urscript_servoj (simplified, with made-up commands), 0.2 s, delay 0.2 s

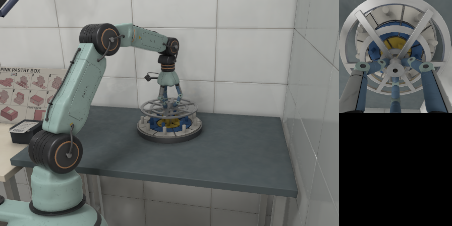R joints 26 22 76 5 72 0, 487 -229 121, -1 0 -100, 89 -45 -1, 30, tips 0 -23 146, 19 11 146, -21 13 146. Torso joints 153. Base. Camera -777 -526 600, 90 21 -37, 22 -98 -2
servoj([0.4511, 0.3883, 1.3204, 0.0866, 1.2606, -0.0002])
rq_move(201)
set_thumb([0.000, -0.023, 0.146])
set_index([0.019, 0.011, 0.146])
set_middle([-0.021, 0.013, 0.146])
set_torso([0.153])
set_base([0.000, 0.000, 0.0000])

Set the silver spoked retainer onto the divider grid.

servoj([0.4495, 0.3918, 1.3389, 0.0869, 1.2380, -0.0006])
rq_move(226)
set_thumb([0.000, -0.005, 0.137])
set_index([-0.003, -0.003, 0.132])
set_middle([0.001, -0.001, 0.134])
